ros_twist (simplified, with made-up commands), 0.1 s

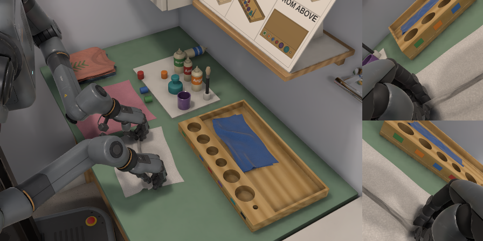R 372 -163 16, 2 1 -100, 100 8 2, 0, tips 17 44 120, 25 58 124, 6 58 124, -13 53 121. L 367 22 16, 3 1 -100, -100 -8 -3, 0, tips 18 -47 119, 25 -61 124, 6 -59 124, -13 -56 121. Camera 261 -930 991, 19 70 -69, 96 -27 -1

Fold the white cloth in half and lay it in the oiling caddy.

right_twist: {linear: {x: 0.002, y: -0.004, z: 0.048}, angular: {x: 0.00, y: 0.00, z: -0.04}}
right_gripper: {position: 0.000}
right_thumb: {thumb_x: 0.000, thumb_y: 0.000, thumb_z: 0.000}
right_index: {index_x: 0.000, index_y: 0.000, index_z: 0.000}
right_middle: {middle_x: 0.000, middle_y: 0.000, middle_z: 0.000}
right_ring: {ring_x: 0.000, ring_y: 0.000, ring_z: 0.000}
left_twist: {linear: {x: -0.005, y: 0.002, z: 0.044}, angular: {x: 0.00, y: -0.01, z: -0.05}}
left_gripper: {position: 0.000}
left_thumb: {thumb_x: 0.000, thumb_y: 0.000, thumb_z: 0.000}
left_index: {index_x: -0.010, index_y: 0.008, index_z: -0.003}
left_middle: {middle_x: 0.000, middle_y: 0.000, middle_z: 0.000}
left_ring: {ring_x: 0.002, ring_y: 0.012, ring_z: 0.000}
